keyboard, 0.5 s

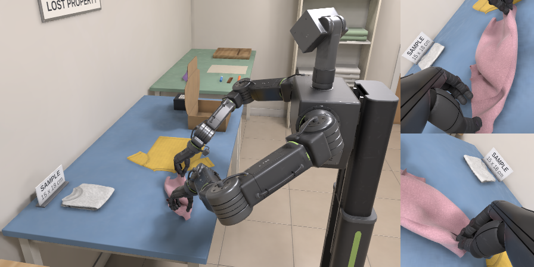R -85 773 1248, -1 100 0, -99 -1 -16, 0, tips 12 36 104, 18 40 105, 3 40 106, -11 38 102, -24 40 92. L -72 785 1036, -1 100 1, 85 2 -53, 29, tips 12 -19 104, 18 -60 105, 3 -60 105, -10 -61 102, -23 -62 91. Base. Camera 821, 0 42 91, 100 1 0

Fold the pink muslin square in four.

L> f17 q7
